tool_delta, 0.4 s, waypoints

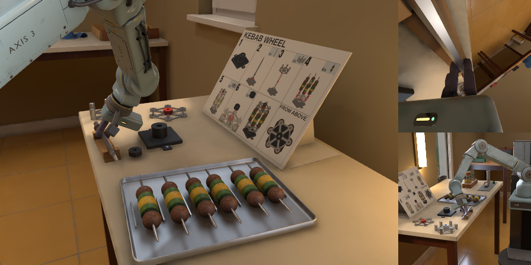R -255 356 756, -57 81 9, -77 -50 -40, 11. Base. Camera 390, 1 42 91, 100 -1 0

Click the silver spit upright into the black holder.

R484517452509519496489 B500500500
